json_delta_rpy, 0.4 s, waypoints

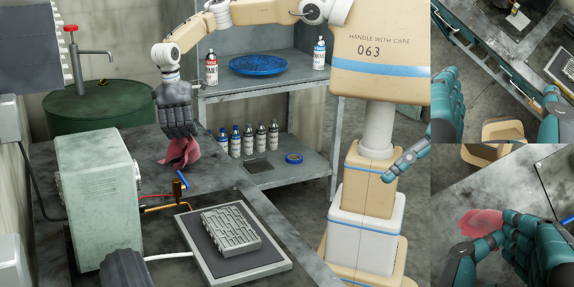R 330 -606 157, -3 16 -99, 96 29 2, 0, tips 0 -8 176, 43 10 182, 14 10 182, -14 11 182, -43 10 182. L 595 176 248, 53 -21 -82, -6 -98 21, 156, tips 0 97 180, 43 -93 183, 14 -93 183, -14 -93 183, -43 -93 183. Camera 1656 127 837, -82 -38 -44, -41 91 -2

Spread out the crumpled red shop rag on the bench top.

{"right": {"position": {"x": 1.8, "y": 19.7, "z": 43.8}, "rotation": {"roll": 16.8, "pitch": 0.9, "yaw": -0.1}, "thumb": {"thumb_x": 0.0, "thumb_y": 18.6, "thumb_z": -9.9}, "index": {"index_x": 0.0, "index_y": -8.8, "index_z": -3.9}, "middle": {"middle_x": 0.0, "middle_y": -8.8, "middle_z": -3.9}, "ring": {"ring_x": 0.0, "ring_y": -8.8, "ring_z": -3.9}, "little": {"little_x": 0.0, "little_y": -8.8, "little_z": -3.9}}, "left": {"position": {"x": 0.3, "y": -0.1, "z": -0.1}}}
